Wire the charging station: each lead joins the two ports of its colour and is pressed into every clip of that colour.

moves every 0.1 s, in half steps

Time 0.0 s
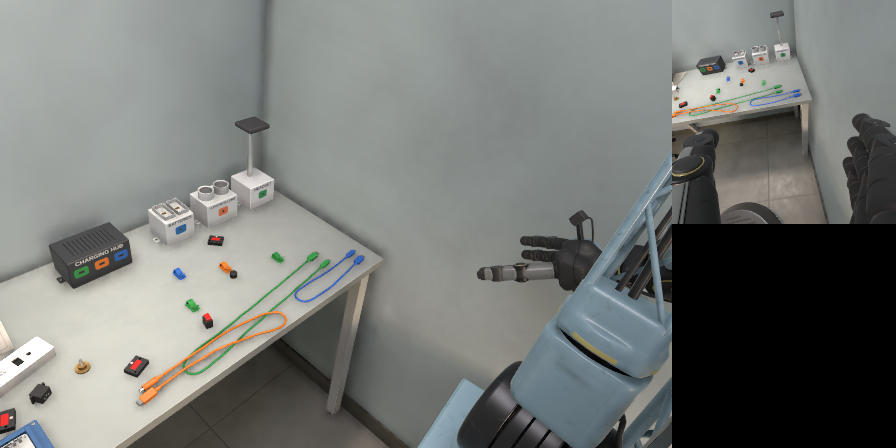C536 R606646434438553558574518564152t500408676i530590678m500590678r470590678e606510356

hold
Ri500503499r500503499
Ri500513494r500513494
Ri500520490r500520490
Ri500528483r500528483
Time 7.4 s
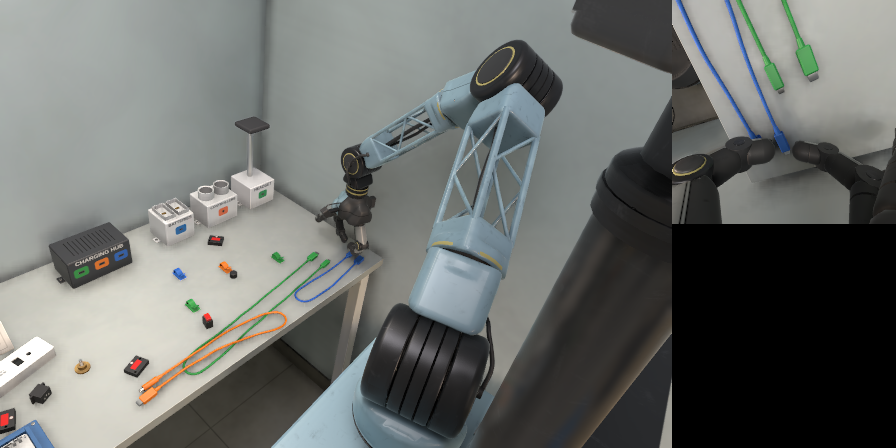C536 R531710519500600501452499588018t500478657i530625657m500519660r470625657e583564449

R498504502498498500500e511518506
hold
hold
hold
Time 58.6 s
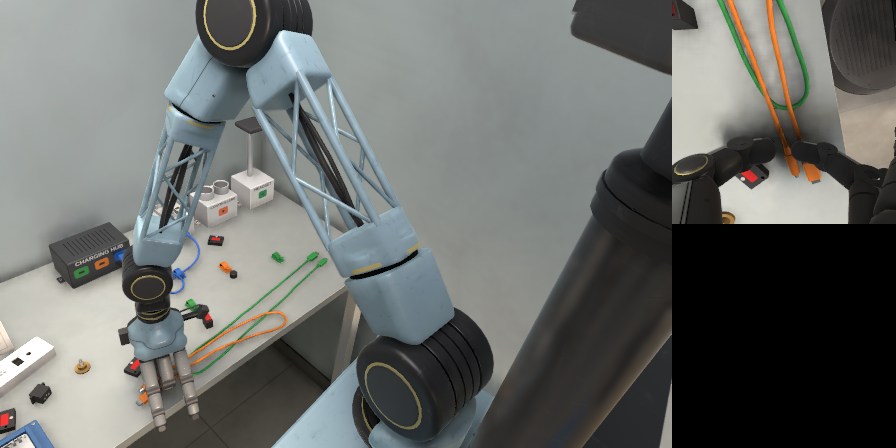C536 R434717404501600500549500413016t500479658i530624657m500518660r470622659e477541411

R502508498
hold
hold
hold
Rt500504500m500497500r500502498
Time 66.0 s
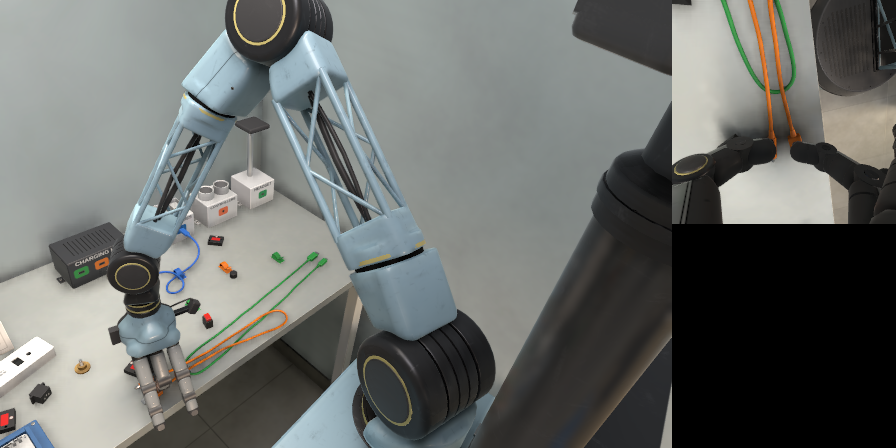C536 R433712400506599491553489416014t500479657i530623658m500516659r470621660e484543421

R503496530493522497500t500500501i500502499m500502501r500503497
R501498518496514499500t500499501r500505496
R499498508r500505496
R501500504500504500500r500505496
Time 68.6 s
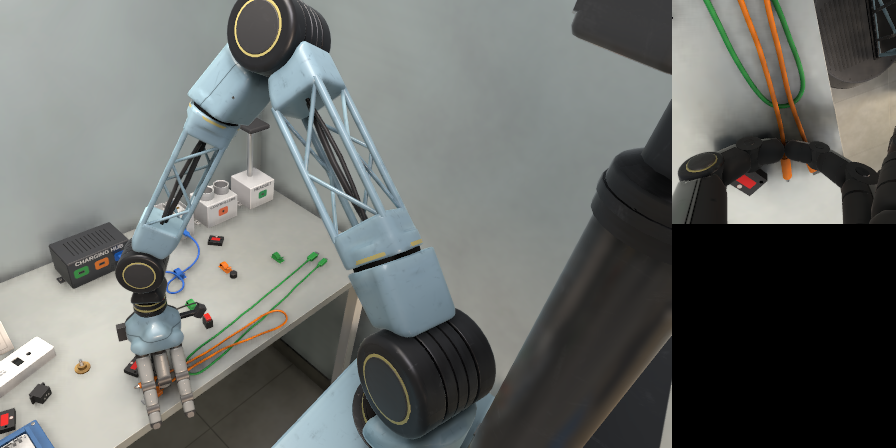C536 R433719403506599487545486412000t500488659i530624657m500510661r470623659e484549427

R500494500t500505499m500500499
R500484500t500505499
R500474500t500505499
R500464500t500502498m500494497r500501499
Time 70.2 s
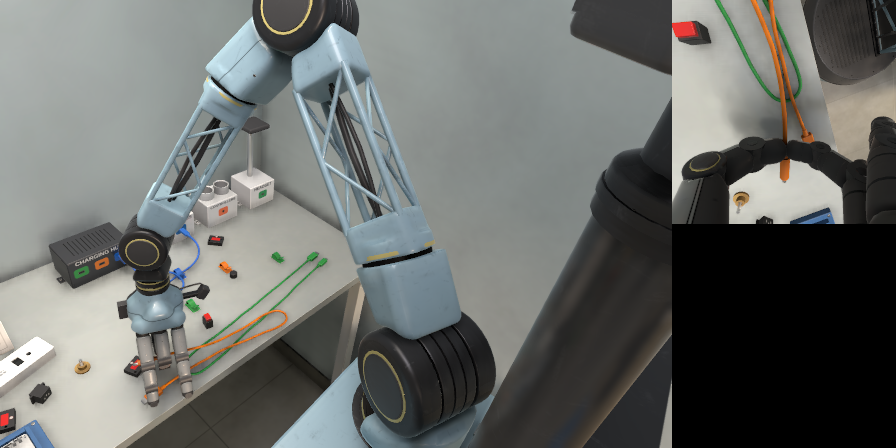C536 R433706408500600491542491409000t500491659i530608670m500512661r470600674e494538423

R507452580514522524500t500510493m500482489
R507448588514524524500t500512492m500480487r500497501
R507446590514524524500t500513491m500478486
R507444592514526522500t500514490m500476484
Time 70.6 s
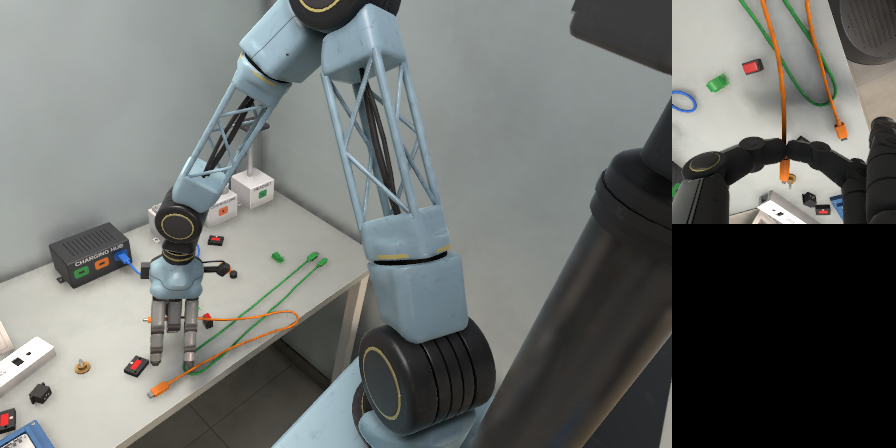C536 R435695426482598502526507404000t500491658i530608670m500511661r470595676e506528416

R505444592511526518500r500499500
R503444593511526516500
R506444596509526515500
R504444595508526513500
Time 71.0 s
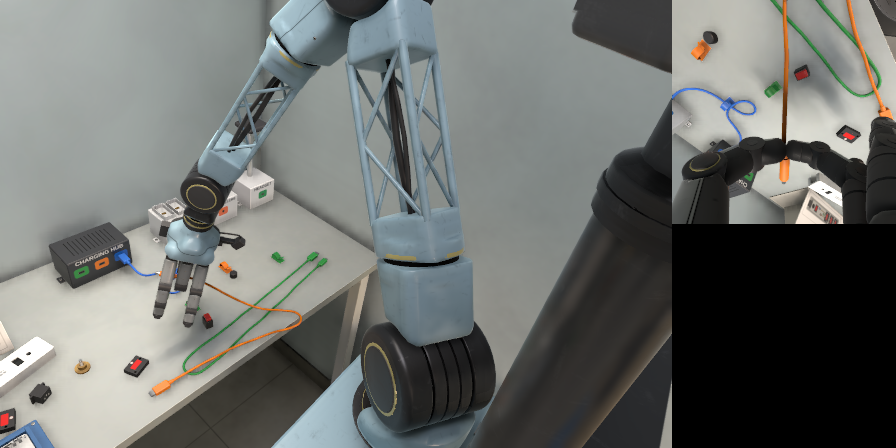C536 R436683445472595513506516401000t500491658i530608670m500511661r470594676e515522411

R504444595506526509500
R504446595503526508500
R508454596501526506500
R510468598499526504500
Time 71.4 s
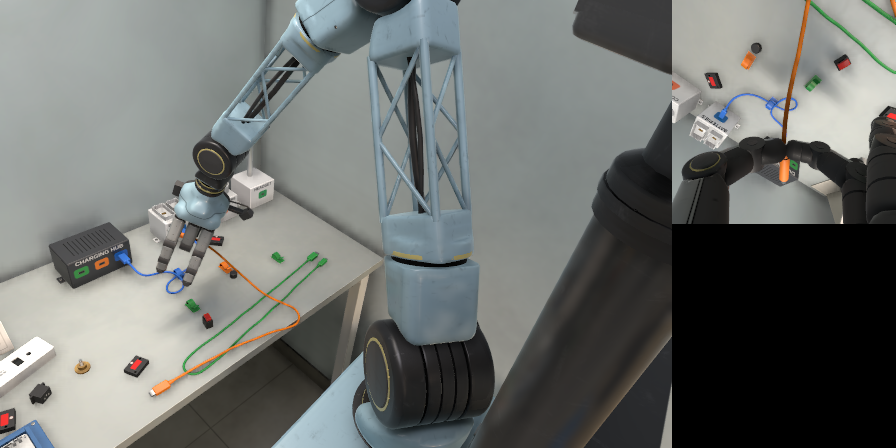C536 R437672465470593521487518402000t500491658i530608670m500511661r470594676e523521412

R516494595498526502500
R521520592496526501500
R527544589494526499500
R531556590493526497500
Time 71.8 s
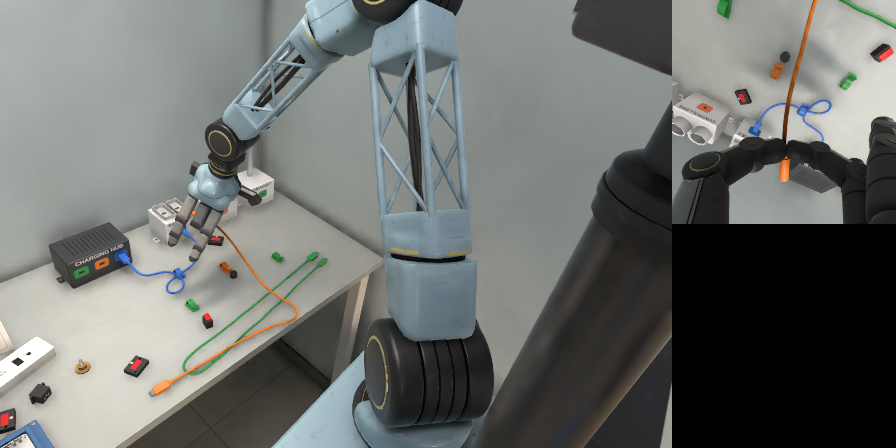C536 R441675484473594523469514406000t500491658i530608670m500511661r470594676e524527421

R533562588491526495500
R531560586489526494500
R531560588487526492500
R531560588484526490500
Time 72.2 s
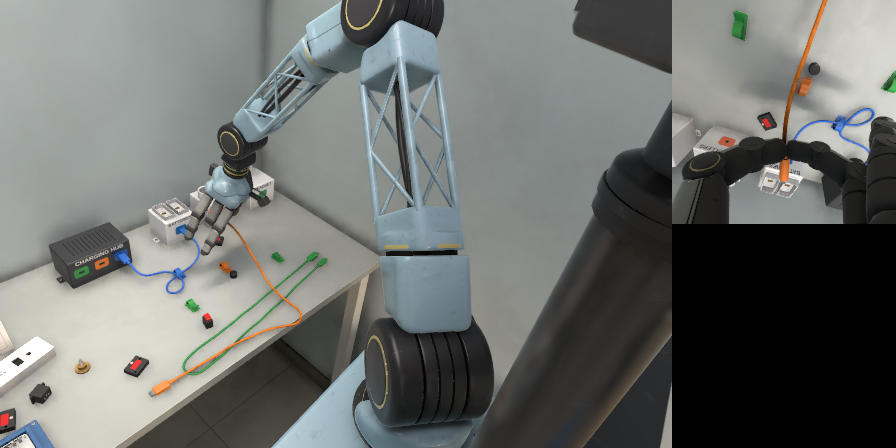C536 R448688503481596519452508412000t500491658i530608670m500511661r470594676e522539436

R531562586482526489500
R531560586482526489500
R526558585484524490500
R519554578488520492500
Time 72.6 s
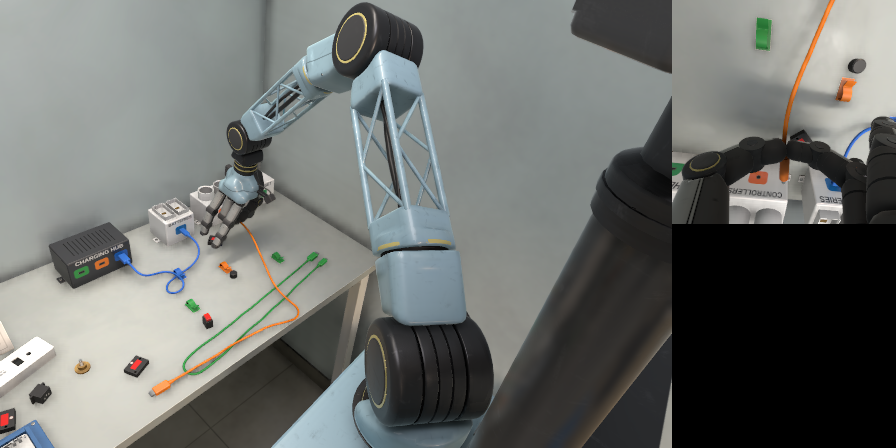C536 R455700520491599508438500422000t500491658i530608670m500511661r470594676e521557450

R504546560495514495500
R491536544499508496500
R486522527t500515490
R488512514
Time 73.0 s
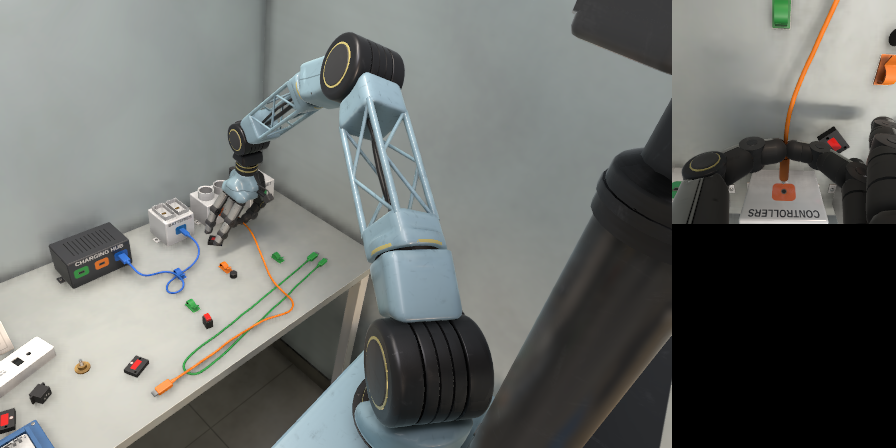C536 R454708530494600505432500427000t500491658i530608670m500511661r470594676e517569456

R493504505
hold
hold
hold
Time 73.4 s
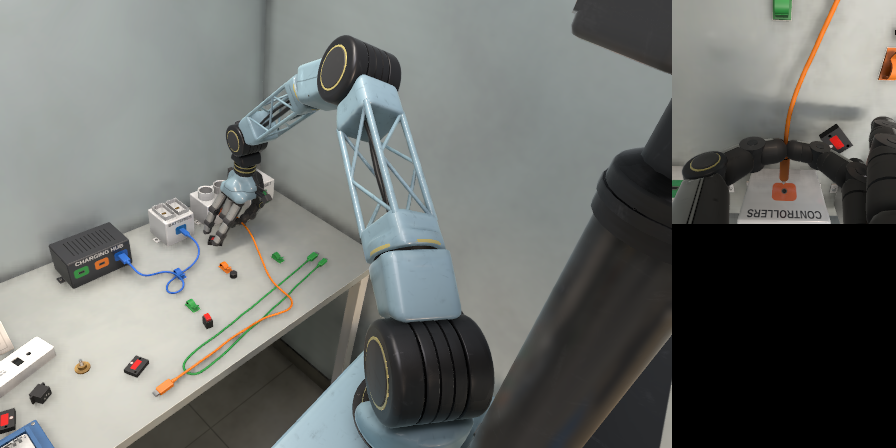C536 R453709531494600506432500426000t500491659i530608670m500511661r470594676e516570457

hold
hold
R495500505498500498500
R489500508495500495500
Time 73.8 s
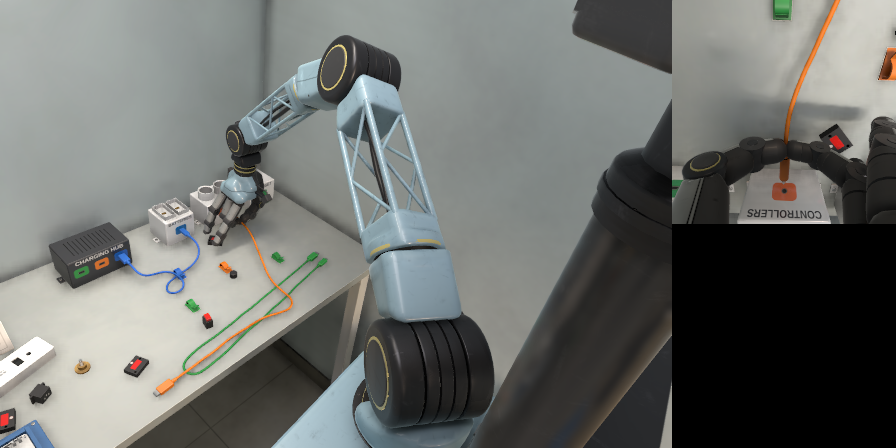C536 R453709531495600505432500426000t500491659i530608670m500511661r470594676e516570457

R486502511493498493500
R486500511495498493500
R488500512
R489500510
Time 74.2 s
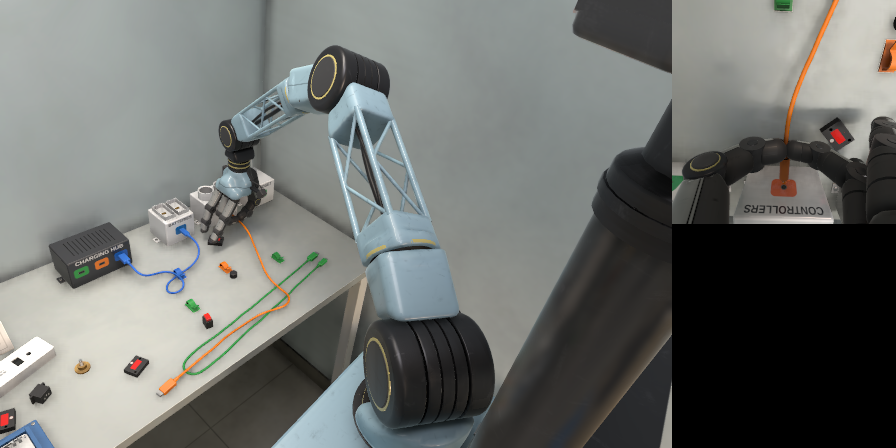C536 R450709534499600501433500426000t500491659i530608670m500511661r470594676e512575458

R493500507500500500500
R495500505
R494502503
R494502503
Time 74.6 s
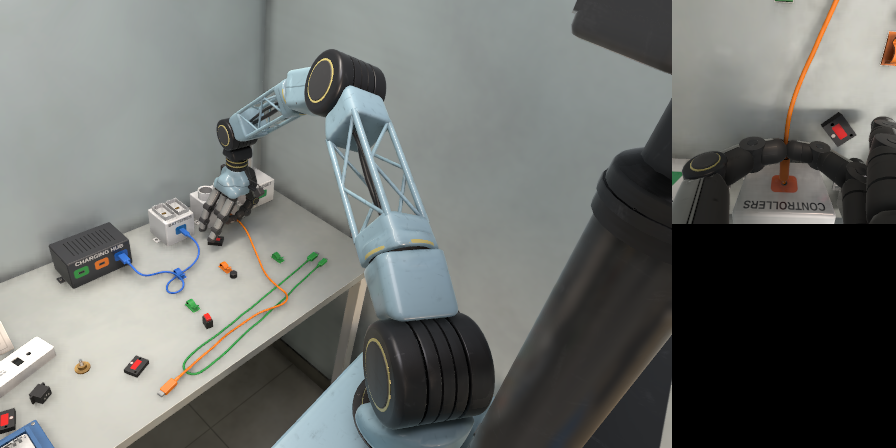C536 R449709535499600501433500426000t500491659i530608670m500511661r470594676e511577459

R496502503
R496500503
hold
hold
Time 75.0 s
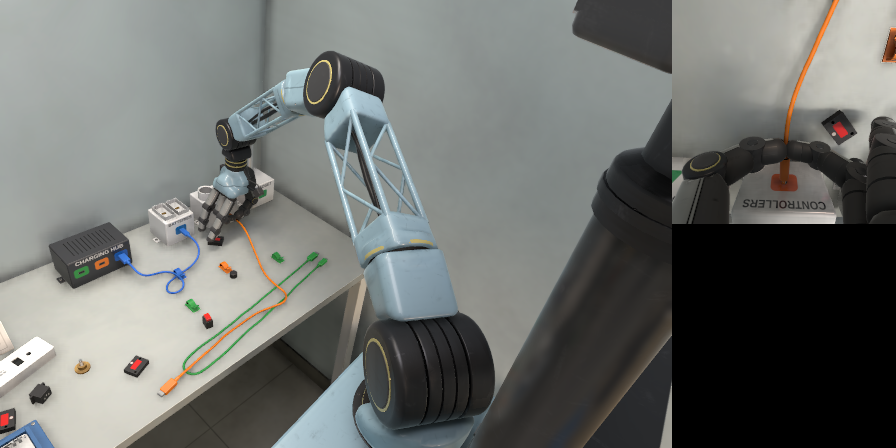C536 R449710535499600501433500426000t500491659i530608670m500511661r470594676e511578459

hold
R497500505
R493500507
R489500508
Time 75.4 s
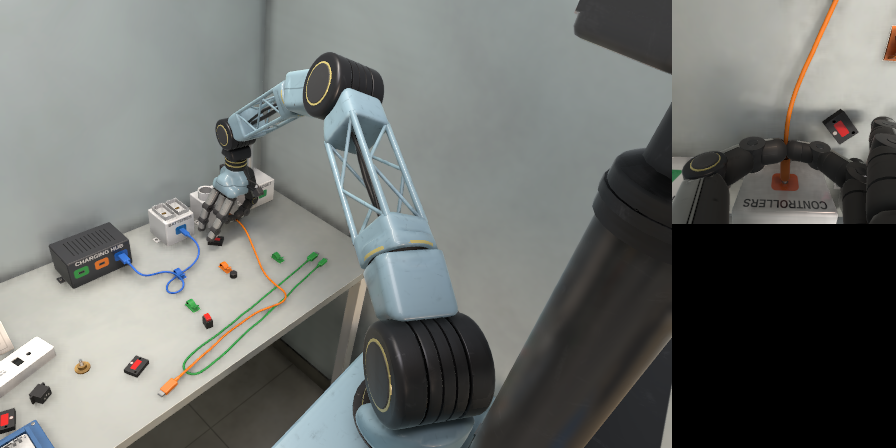C536 R448710536499600501433500426000t500491659i530608670m500511661r470594676e510578459

R489498508
R489498508
R488498510
R487498508
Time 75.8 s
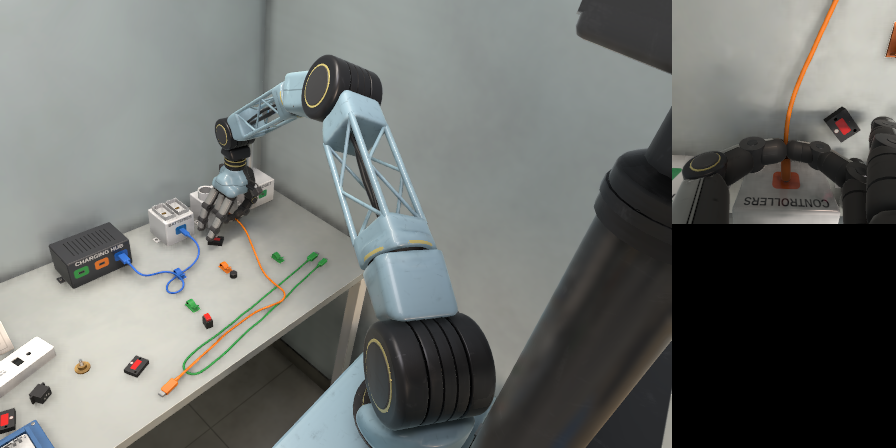C536 R448710537499600501433500426000t500491659i530608670m500511661r470594676e510580459

hold
hold
hold
R498498500m500475483
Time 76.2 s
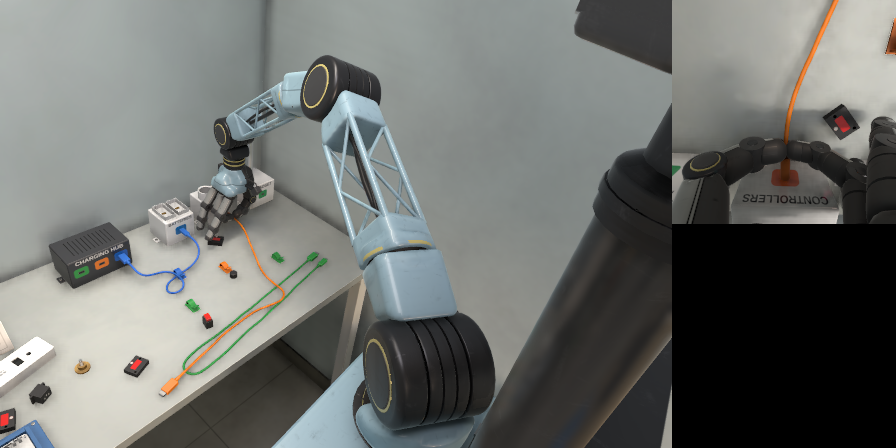C536 R447710537499600501433500426000t500491659i530608670m500511661r470594676e509580459

R500498498
R500498498
R500498498
hold
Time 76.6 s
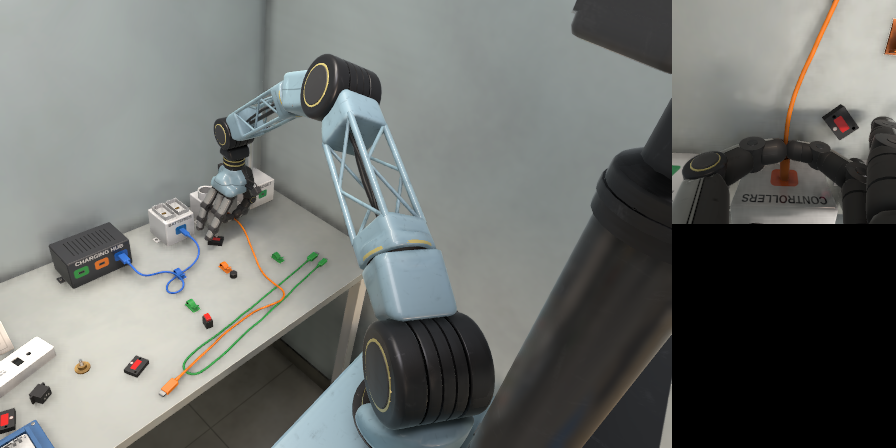C536 R447710537499600501433500426000t500491659i530608670m500511661r470594676e509579459

hold
hold
R502500498
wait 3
Rt500513491i500501499m500478485r500503499
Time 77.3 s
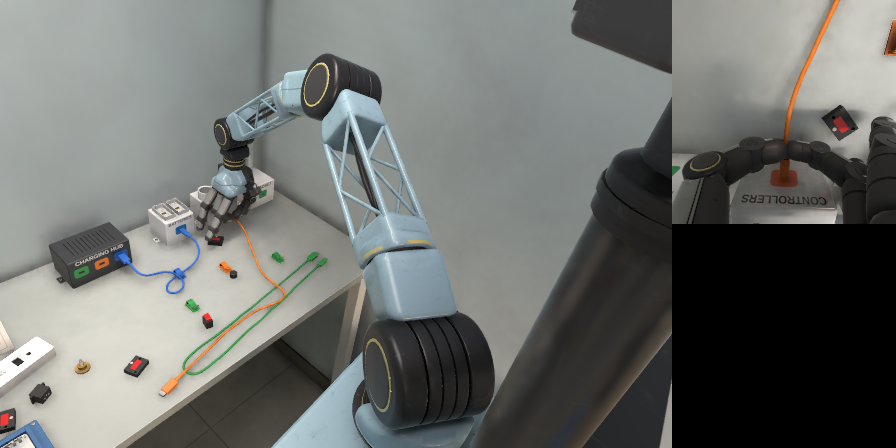C536 R447710536499600501433500426000t500491659i530608670m500511661r470594676e510579459

Rt500503495i500505496m500489492r500513494
Rt500492499i500509493m500502497r500525485
Rt500489501i500519485m500507499
Rt500489500m500509500r500516489
